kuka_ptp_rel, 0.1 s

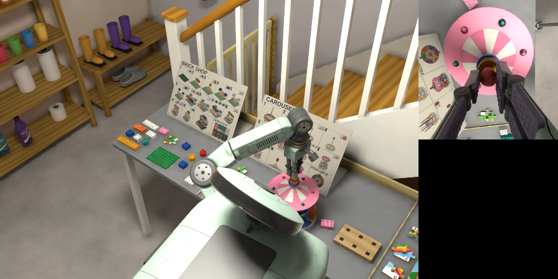R joints -74 113 61 107 59 109 62, 607 96 251, 1 0 -100, -97 26 -1, 21. Torso joints 571. Base. Camera -452 -335 1448, 59 45 -67, 56 -82 -6

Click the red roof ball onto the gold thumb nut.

PTP_REL {A1 0.06, A2 -0.16, A3 0.25, A4 0.05, A5 0.24, A6 -0.14, A7 0.06}
GRIP(12.7)
